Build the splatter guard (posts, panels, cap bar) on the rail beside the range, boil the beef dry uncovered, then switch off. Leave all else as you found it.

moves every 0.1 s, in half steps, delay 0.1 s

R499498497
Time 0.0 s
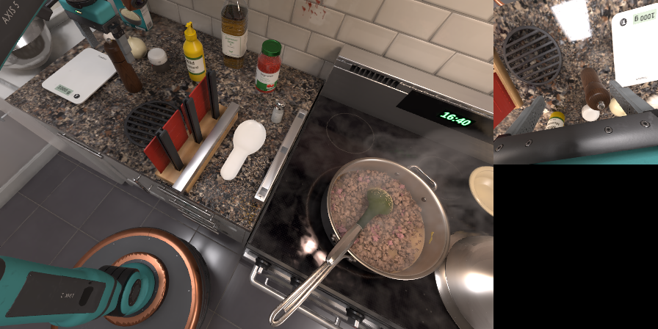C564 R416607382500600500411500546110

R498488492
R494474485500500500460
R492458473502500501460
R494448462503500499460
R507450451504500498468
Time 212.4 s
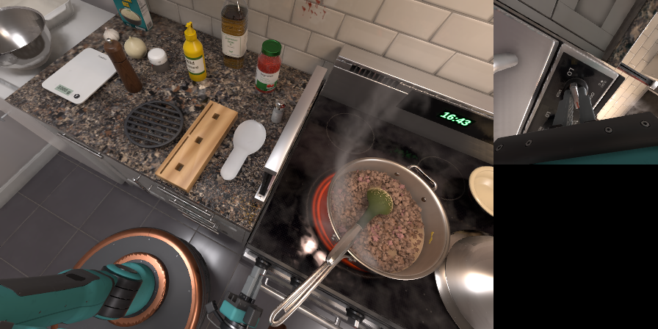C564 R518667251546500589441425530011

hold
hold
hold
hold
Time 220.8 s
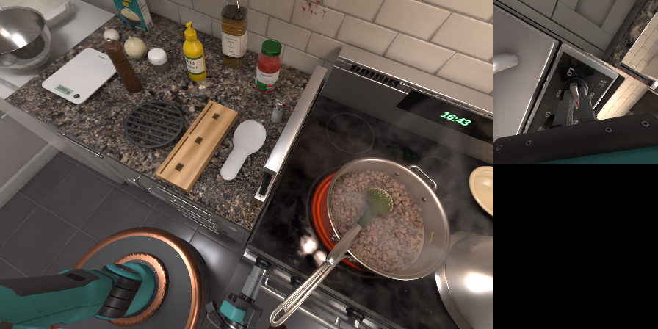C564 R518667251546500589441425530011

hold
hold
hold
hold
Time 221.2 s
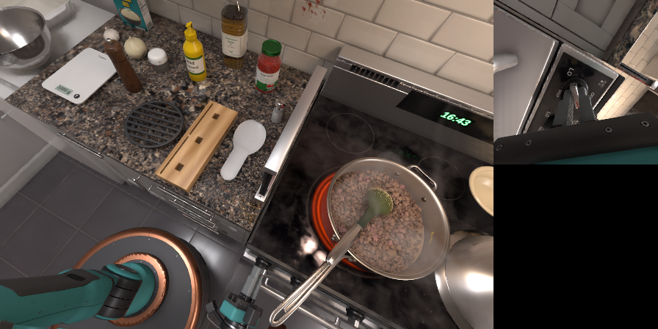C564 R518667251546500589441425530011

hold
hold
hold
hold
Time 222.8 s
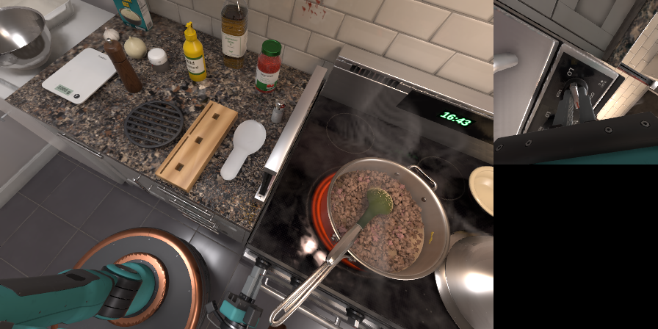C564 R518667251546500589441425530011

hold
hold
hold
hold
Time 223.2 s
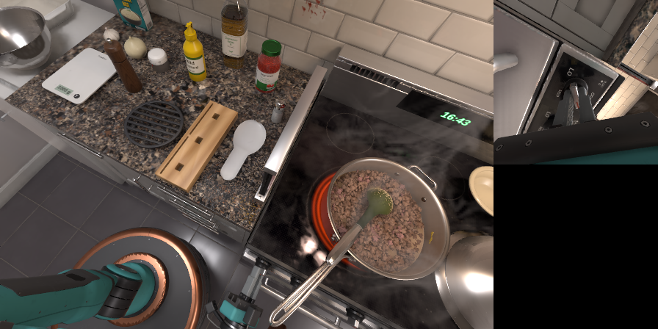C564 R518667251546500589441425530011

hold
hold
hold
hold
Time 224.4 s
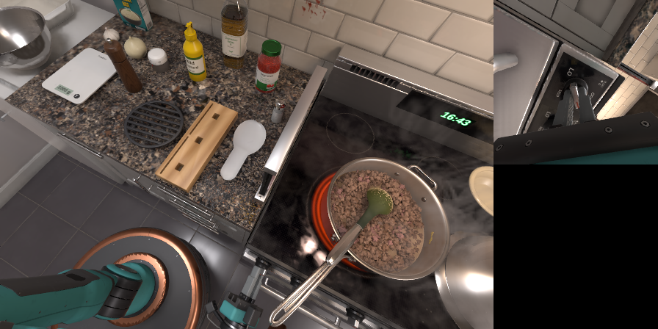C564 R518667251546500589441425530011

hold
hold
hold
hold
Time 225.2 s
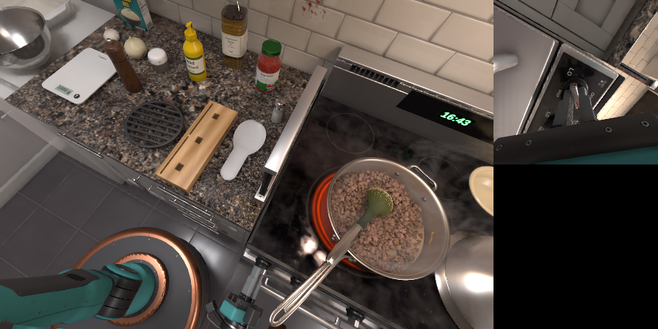C564 R518667251546500589441425530011

hold
hold
hold
hold
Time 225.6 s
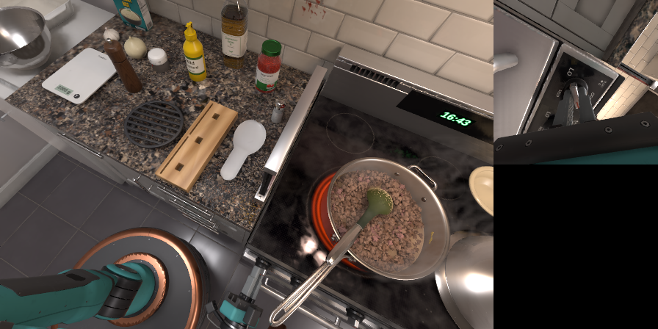C564 R518667251546500589441425530011

hold
hold
hold
hold
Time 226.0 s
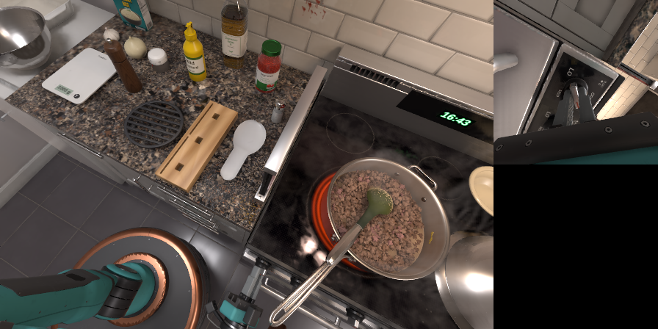C564 R518667251546500589441425530011

hold
hold
hold
hold
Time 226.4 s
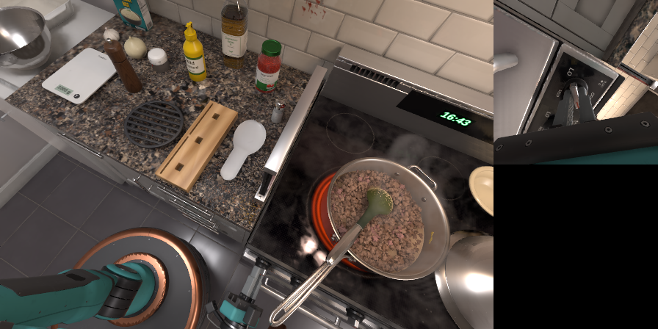C564 R518667251546500589441425530011

hold
hold
hold
hold
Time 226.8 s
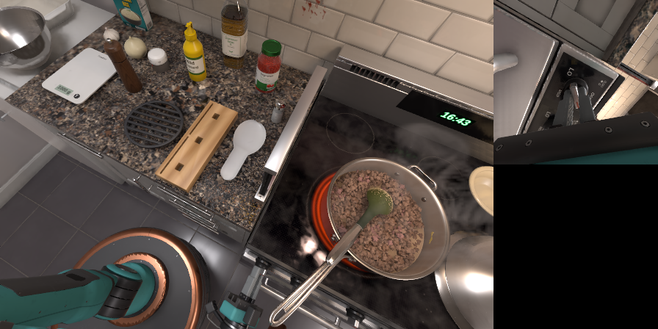C564 R518667251546500589441425530011

hold
hold
hold
hold
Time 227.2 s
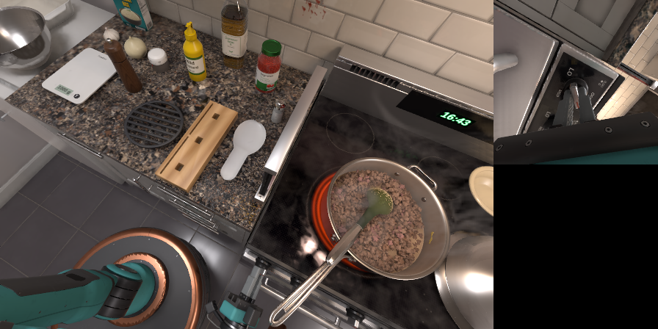C564 R518667251546500589441425530011

hold
hold
hold
hold
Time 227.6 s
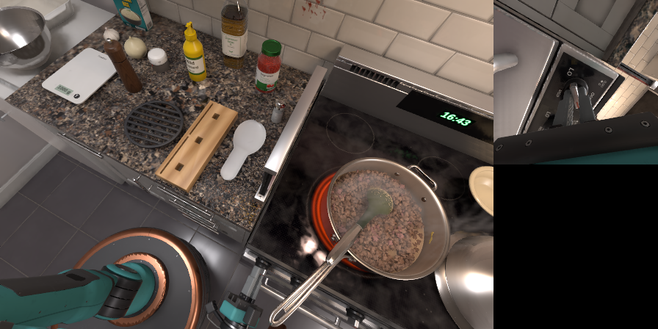C564 R518667251546500589441425530011

hold
hold
hold
hold
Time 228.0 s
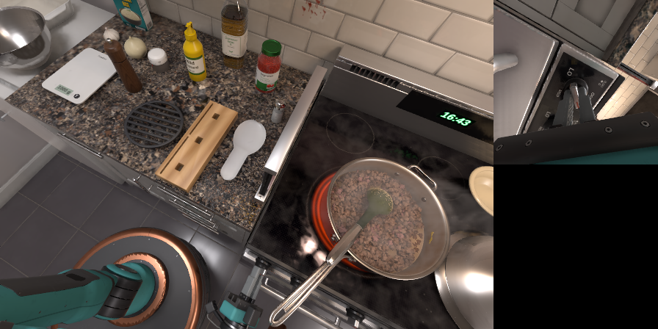C564 R518667251546500589441425530011

hold
hold
hold
hold
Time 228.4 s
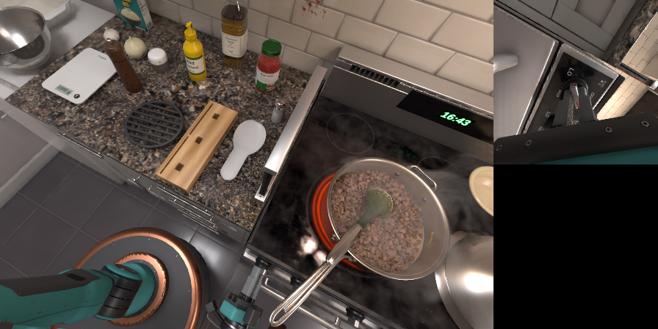C564 R518667251546500589441425530011

hold
hold
hold
hold
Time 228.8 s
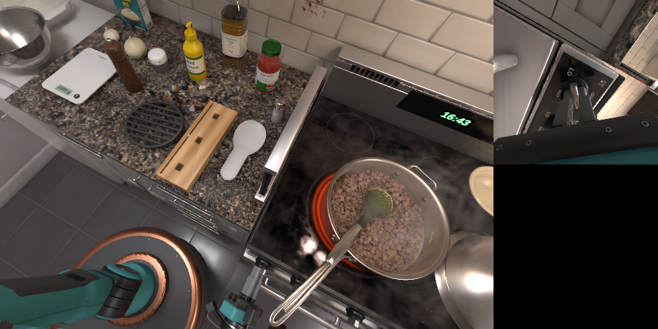C564 R518667251546500589441425530011

hold
hold
hold
hold
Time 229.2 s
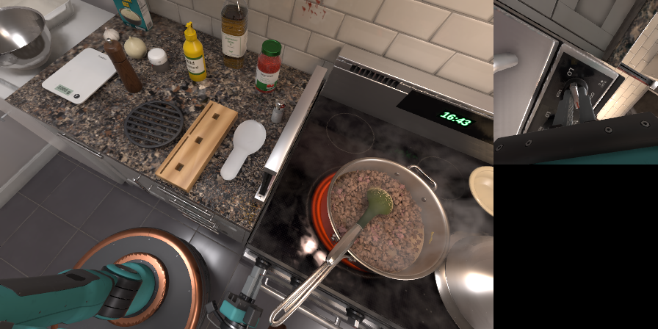C564 R518667251546500589441425530011

hold
hold
hold
hold
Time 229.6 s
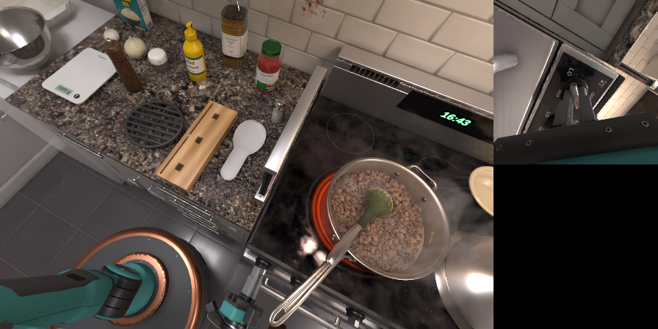C564 R518667251546500589441425530011

hold
hold
hold
hold
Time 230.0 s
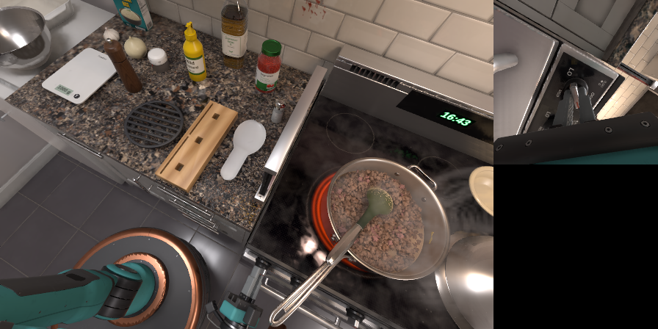C564 R518667251546500589441425530011

hold
hold
hold
hold
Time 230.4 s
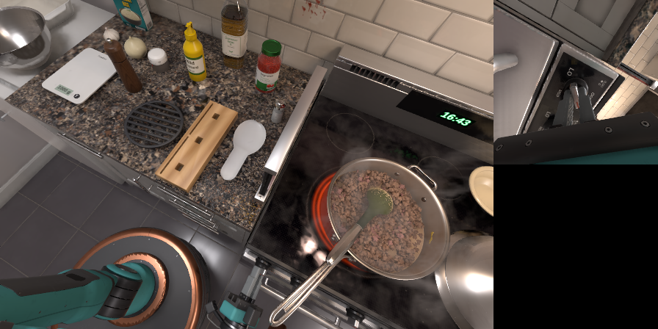C564 R518667251546500589441425530011

hold
hold
hold
hold
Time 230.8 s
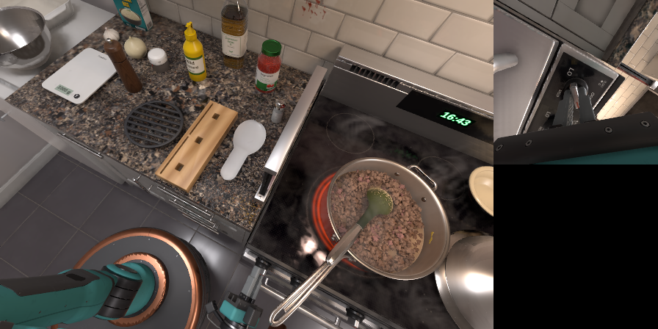C564 R518667251546500589441425530011

hold
hold
hold
hold
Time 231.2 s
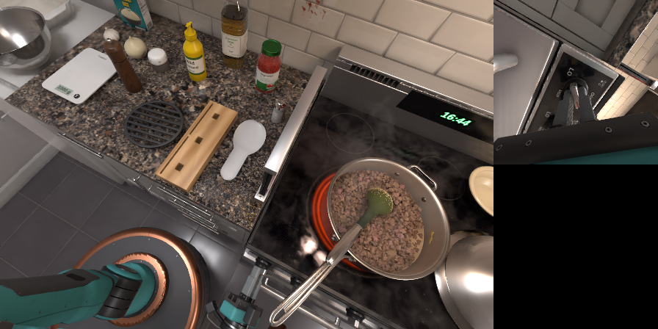C564 R518667251546500589441425530011

hold
hold
hold
hold
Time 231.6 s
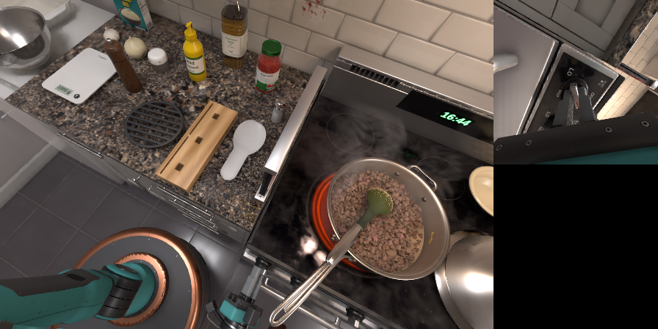C564 R518667251546500589441425530011

hold
hold
hold
hold
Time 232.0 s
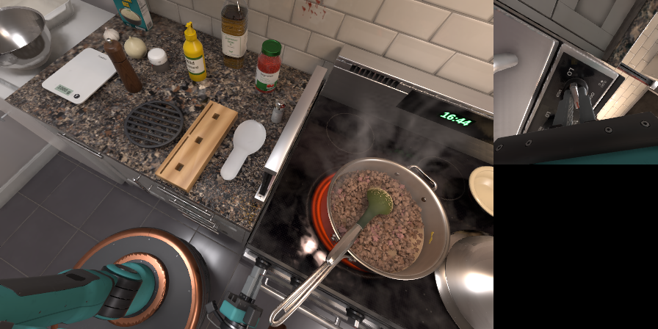C564 R518667251546500589441425530011

hold
hold
hold
hold
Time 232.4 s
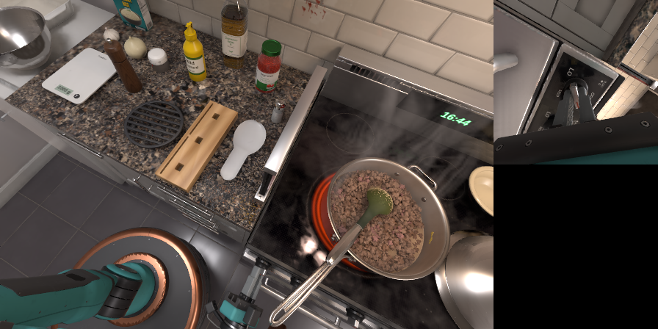C564 R518667251546500589441425530011

hold
hold
hold
hold
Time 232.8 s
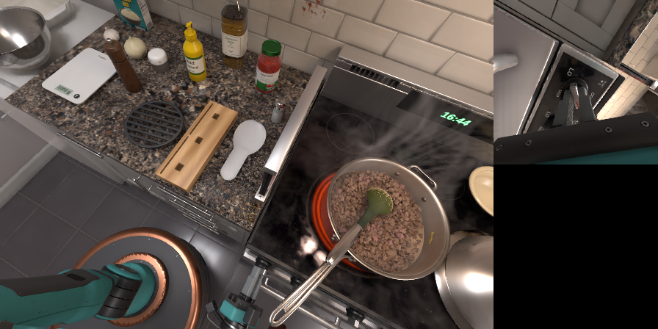C564 R518667251546500589441425530011

hold
hold
hold
hold
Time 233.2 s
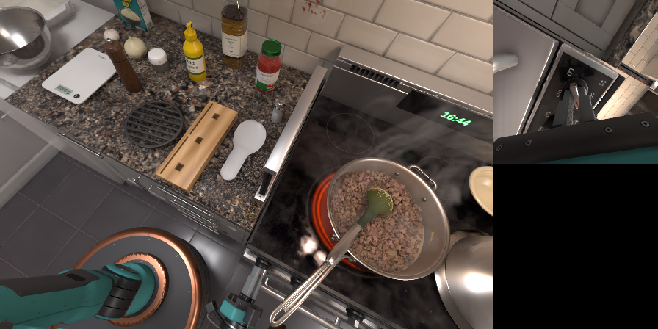C564 R518667251546500589441425530011

hold
hold
hold
hold
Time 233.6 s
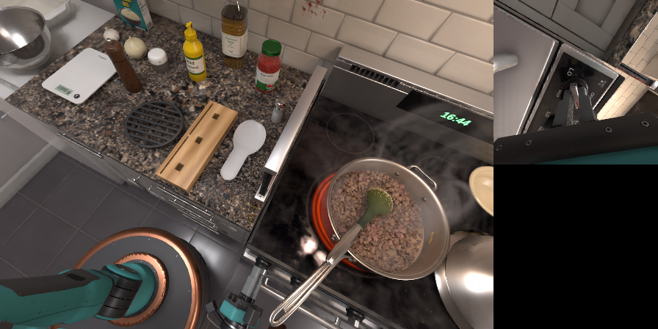C564 R518667251546500589441425530011

hold
hold
hold
hold
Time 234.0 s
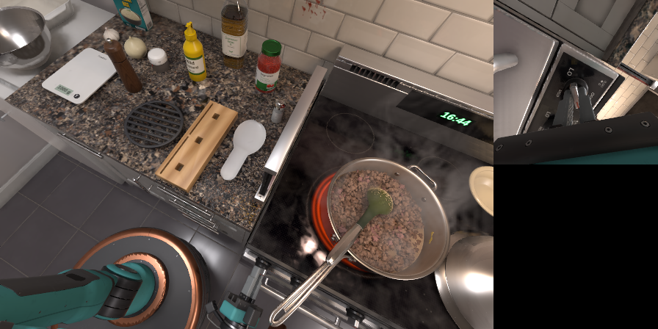C564 R518667251546500589441425530011

hold
hold
hold
hold
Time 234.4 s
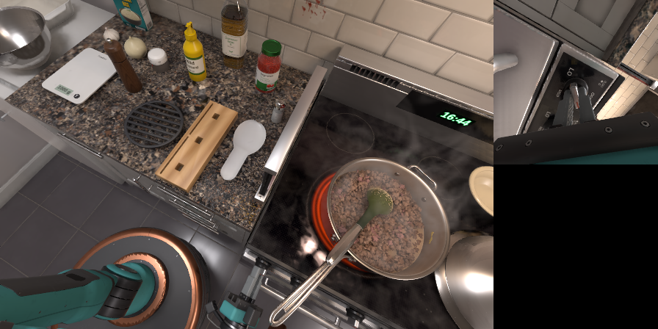C564 R518667251546500589441425530011

hold
hold
hold
hold
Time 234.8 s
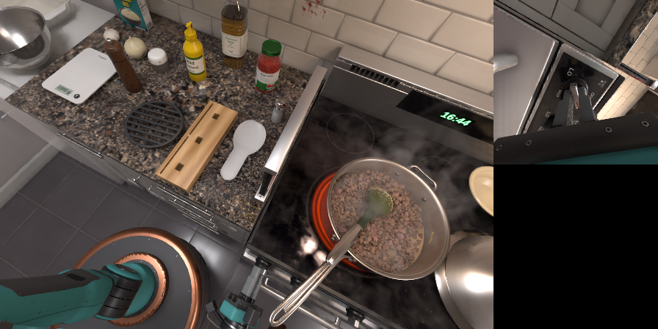C564 R518667251546500589441425530011

hold
hold
hold
hold
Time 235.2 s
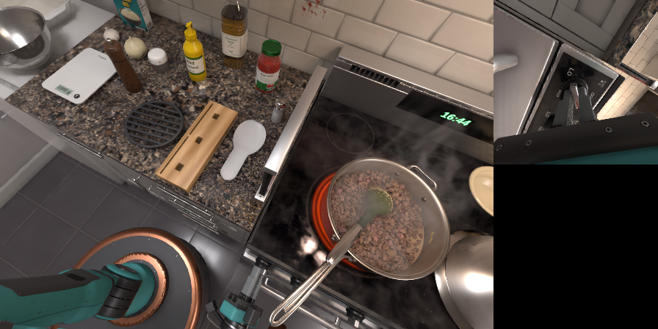C564 R518667251546500589441425530011

hold
hold
hold
hold
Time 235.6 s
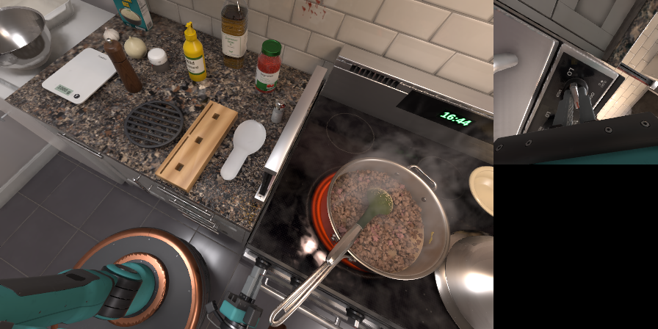C564 R518667251546500589441425530011

hold
hold
hold
hold
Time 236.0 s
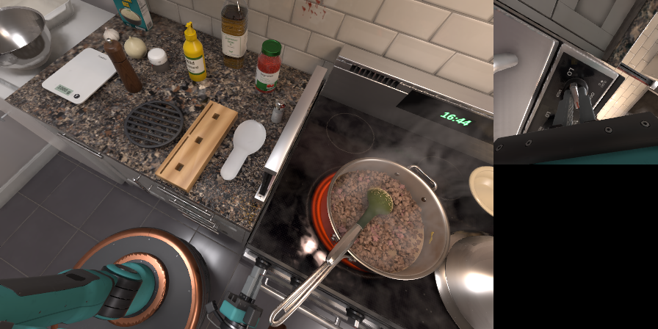C564 R518667251546500589441425530011

hold
hold
hold
hold
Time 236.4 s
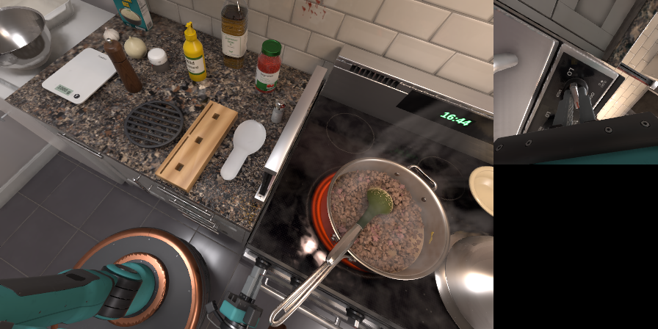C564 R518667251546500589441425530011

hold
hold
hold
hold
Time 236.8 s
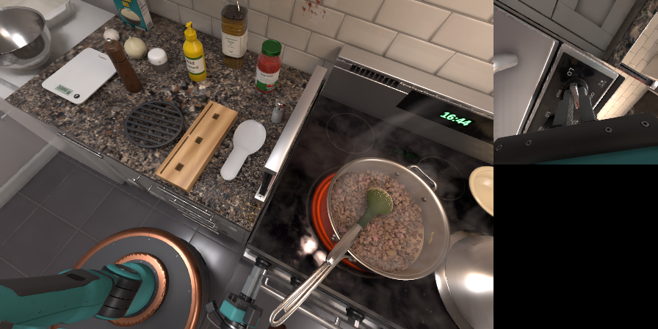C564 R518667251546500589441425530011

hold
hold
hold
hold
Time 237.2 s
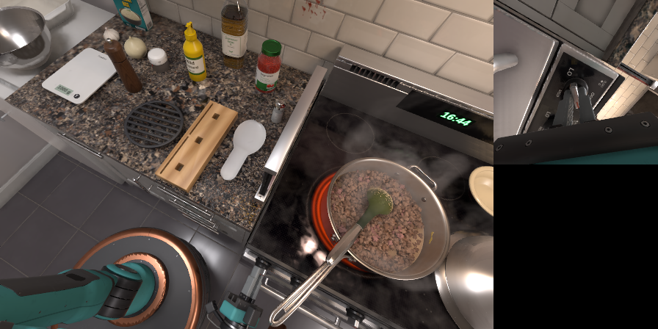C564 R518667251546500589441425530011

hold
hold
hold
hold
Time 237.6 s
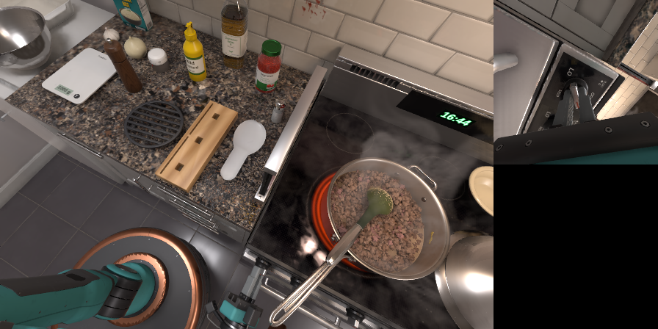C564 R518667251546500589441425530011

hold
hold
hold
hold
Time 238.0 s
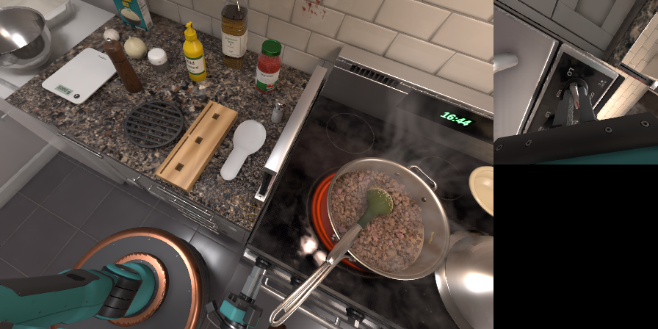C564 R518667251546500589441425530011

hold
hold
hold
hold
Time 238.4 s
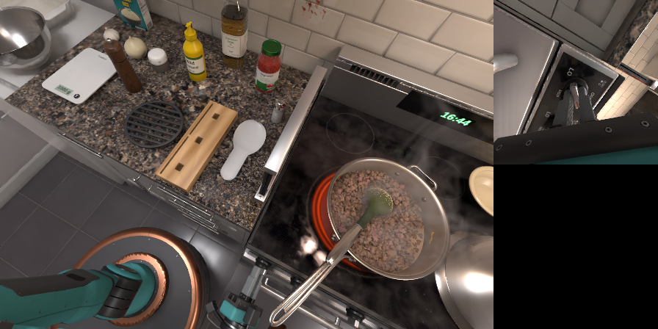C564 R518667251546500589441425530011

hold
hold
hold
hold
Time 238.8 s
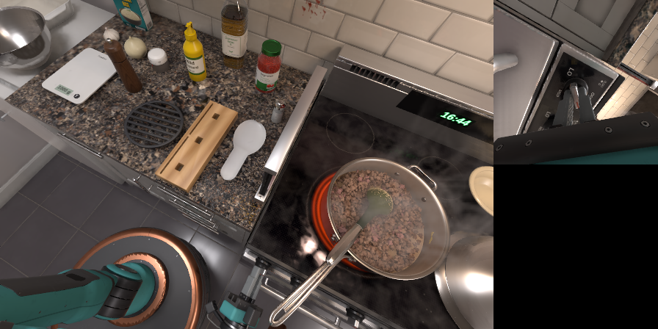C564 R518667251546500589441425530011

hold
hold
hold
hold
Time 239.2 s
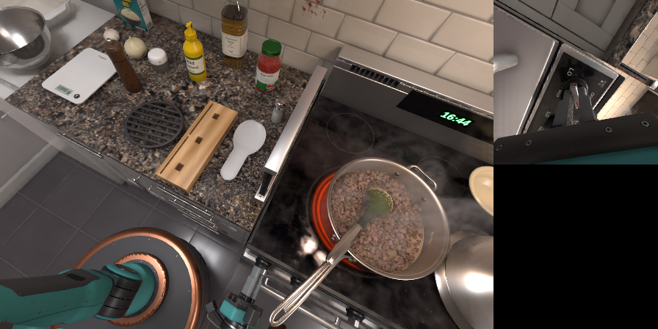C564 R518667251546500589441425530011

hold
hold
hold
hold
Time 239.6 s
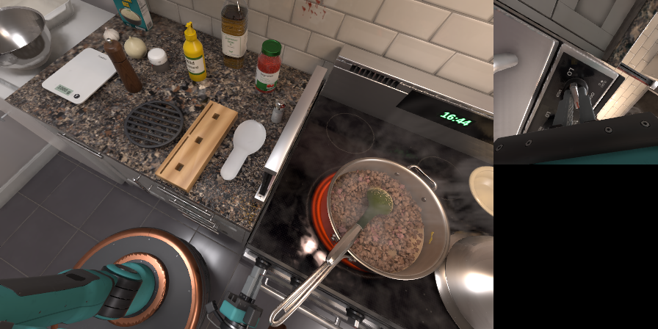C564 R518667251546500589441425530011

hold
hold
hold
hold
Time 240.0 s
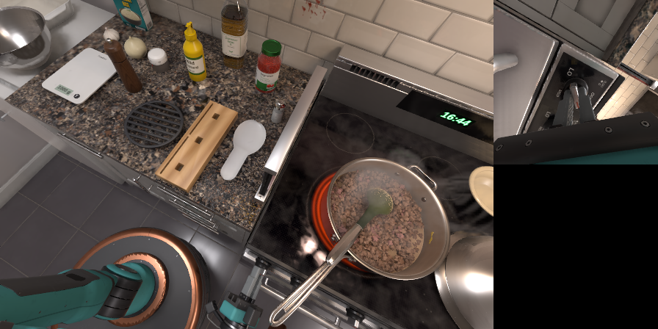C564 R518667251546500589441425530011

hold
hold
hold
hold
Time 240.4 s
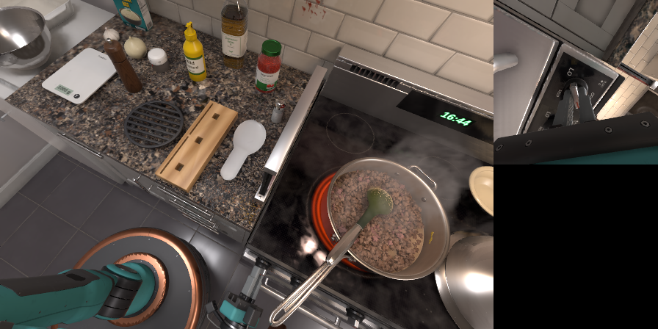C564 R518667251546500589441425530011

hold
hold
hold
hold
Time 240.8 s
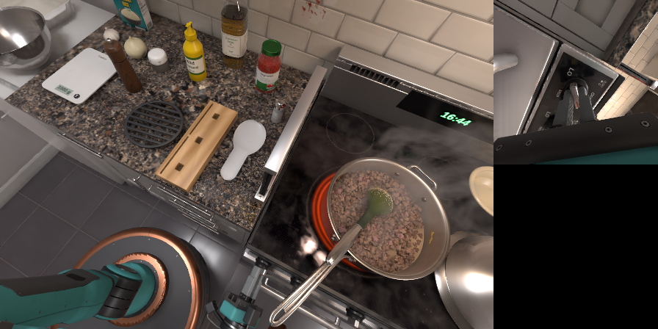C564 R518667251546500589441425530011

hold
hold
hold
hold
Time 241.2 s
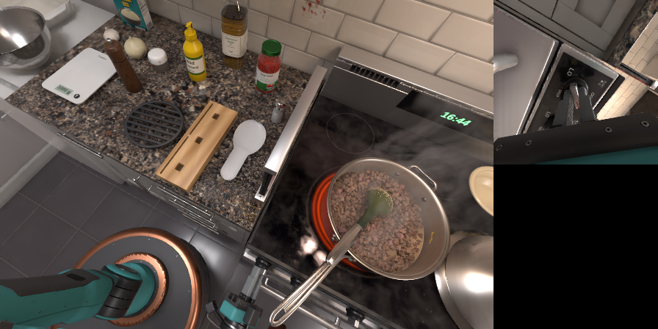C564 R518667251546500589441425530011

hold
hold
hold
hold
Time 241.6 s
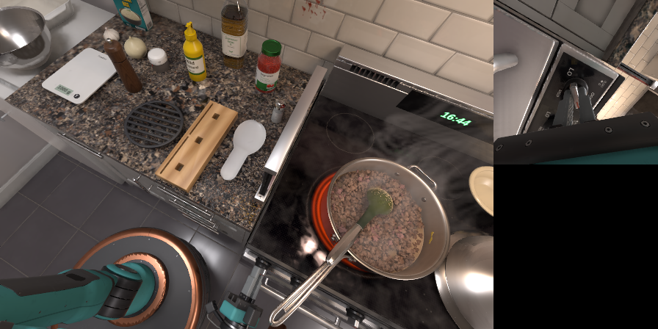C564 R518667251546500589441425530011

hold
hold
hold
hold
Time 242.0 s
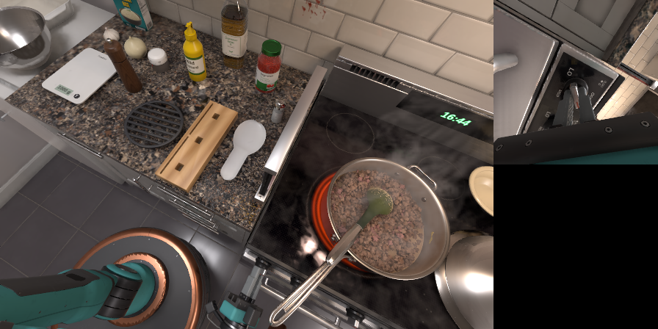C564 R518667251546500589441425530011

hold
hold
hold
hold
